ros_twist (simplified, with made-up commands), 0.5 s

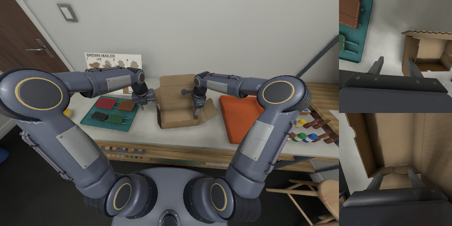R 524 -141 84, 0 0 -100, 99 14 0, 72. L 476 145 141, 8 -12 -99, 15 -98 13, 66. Base. Camera 45 4 649, 61 3 -79, 4 -100 0

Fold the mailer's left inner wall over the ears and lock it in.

right_twist: {linear: {x: 0.000, y: 0.000, z: 0.000}, angular: {x: 0.00, y: 0.00, z: 0.00}}
right_gripper: {position: 0.072}
left_twist: {linear: {x: 0.033, y: -0.122, z: -0.060}, angular: {x: -0.24, y: -0.29, z: 0.05}}
left_gripper: {position: 0.063}
cmd_vel: {linear: {x: 0.000, y: 0.000}, angular: {z: 0.000}}
